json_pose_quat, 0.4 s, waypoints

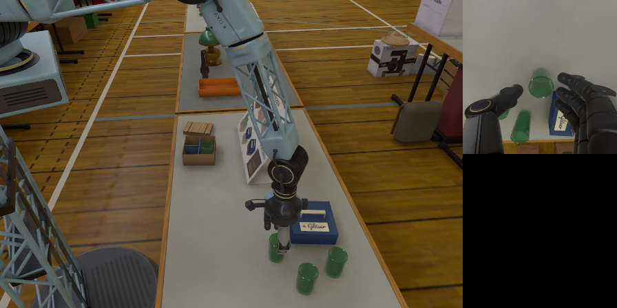R 603 -442 105, 0 0 -100, 46 89 0, 64, tips 0 -45 176, 30 42 178, 0 43 178, -30 43 178. Base. Camera 208 -919 893, 35 70 -62, 89 -46 -1
{"arm": {"position": [0.603, -0.442, 0.105], "rotation": [0.000, 0.239, 0.971, 0.001], "gripper": 0.064, "thumb": [0.000, -0.045, 0.176], "index": [0.030, 0.042, 0.178], "middle": [0.000, 0.043, 0.178], "ring": [-0.030, 0.043, 0.178]}, "base": [0.000, 0.000, 0.000]}

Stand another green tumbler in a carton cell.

{"arm": {"position": [0.603, -0.441, 0.087], "rotation": [0.001, 0.242, 0.970, 0.001], "gripper": 0.035, "thumb": [0.000, -0.032, 0.175], "index": [0.030, 0.030, 0.178], "middle": [0.000, 0.037, 0.178], "ring": [-0.030, 0.030, 0.178]}}
